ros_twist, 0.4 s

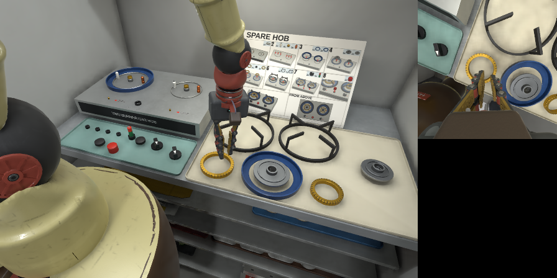R 391 -222 894, 0 2 -100, 37 -93 -2, 15. Base. Camera -120 -295 1381, 73 17 -66, 22 -98 -1

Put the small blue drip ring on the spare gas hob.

twist: {linear: {x: -0.067, y: -0.124, z: -0.040}, angular: {x: 0.02, y: -0.01, z: -0.03}}
gripper: {position: 0.015}
cmd_vel: {linear: {x: 0.000, y: 0.000}, angular: {z: 0.000}}
